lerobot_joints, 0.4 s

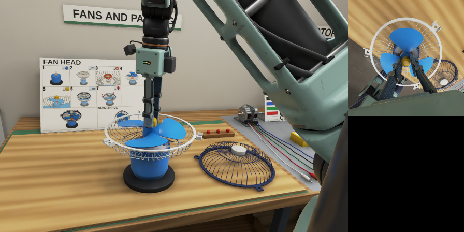R joints -77 43 -72 98 44 72 107, 462 233 198, 0 1 -100, 92 -39 0, 26. Torso joints 330. Base. Camera -163 246 447, 93 -11 -36, -9 -99 7
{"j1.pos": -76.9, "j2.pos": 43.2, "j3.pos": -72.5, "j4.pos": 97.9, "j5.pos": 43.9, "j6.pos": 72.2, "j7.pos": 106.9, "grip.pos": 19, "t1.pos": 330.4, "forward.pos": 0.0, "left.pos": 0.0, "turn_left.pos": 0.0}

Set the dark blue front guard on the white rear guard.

{"j1.pos": -77.0, "j2.pos": 43.3, "j3.pos": -72.7, "j4.pos": 97.9, "j5.pos": 44.0, "j6.pos": 72.3, "j7.pos": 107.8, "grip.pos": 26, "t1.pos": 330.4, "forward.pos": 0.0, "left.pos": 0.2, "turn_left.pos": 0.0}
